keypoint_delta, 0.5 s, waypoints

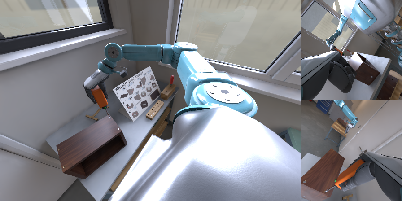R -247 334 340, -12 99 -7, -83 -14 -54, 38, tips 12 12 128, 23 65 129, 3 64 135. L -508 388 -47, 12 93 35, -75 32 -58, 0, tips 21 -44 81, 17 -48 124, 6 -43 74. Base. Head -57 46. Camera 1477, 0 71 70, 100 0 0

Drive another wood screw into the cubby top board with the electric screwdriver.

R499514501490498492514503508t500516500i499491499m501487496 L499500501501501500501501500t501499500i500500500m500500500 B500500500 E501500
